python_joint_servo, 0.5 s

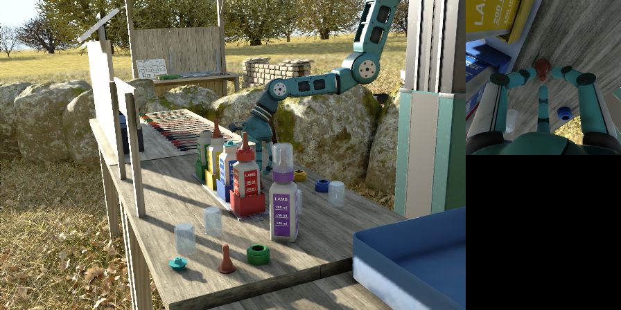R joints 12 10 77 10 -49 163, 494 -72 860, -1 -1 -100, -100 -2 1, 33, tips 0 -24 153, 22 13 153, -22 13 153. Torso joints 835. Base. Camera 1011 1094 1250, -34 -90 -26, -93 36 -5
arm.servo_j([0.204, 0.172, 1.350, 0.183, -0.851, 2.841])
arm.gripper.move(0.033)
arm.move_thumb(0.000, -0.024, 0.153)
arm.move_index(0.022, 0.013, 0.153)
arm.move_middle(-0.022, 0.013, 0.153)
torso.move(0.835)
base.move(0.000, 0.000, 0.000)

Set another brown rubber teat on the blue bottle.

arm.servo_j([0.204, 0.186, 1.262, 0.198, -0.775, 2.820])
arm.gripper.move(0.011)
arm.move_thumb(0.000, -0.013, 0.151)
arm.move_index(0.012, 0.007, 0.151)
arm.move_middle(-0.012, 0.007, 0.151)
